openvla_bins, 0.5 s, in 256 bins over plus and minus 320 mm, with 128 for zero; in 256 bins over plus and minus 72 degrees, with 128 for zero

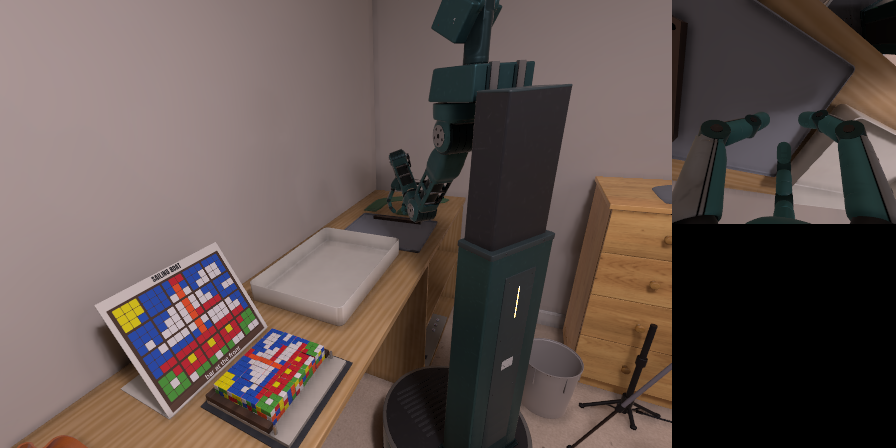R 289 -63 1498, -1 96 28, -53 23 -82, 40, tips 0 -28 153, 25 14 153, -24 14 152. Base. Camera 1443, -7 -92 -38

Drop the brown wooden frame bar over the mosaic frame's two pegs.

161 124 174 132 126 118 70 128 128 128 128 128 128 128 128 128 128 128 128
